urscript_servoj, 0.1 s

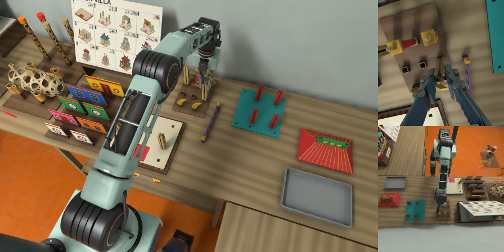R joints 4 63 -3 51 3 66 -6, 696 -63 908, 0 0 -100, -1 -100 0, 19. Torso joints 396. Base. Camera -15 -245 1745, 50 19 -85, 31 -95 -3
servoj([0.0740, 1.1070, -0.0500, 0.8887, 0.0515, 1.1508, -0.1116])
rq_move(219)
set_torso([0.396])
set_base([0.000, 0.000, 0.0000])

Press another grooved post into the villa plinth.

servoj([0.0742, 1.1064, -0.0500, 0.8895, 0.0515, 1.1507, -0.1118])
rq_move(255)
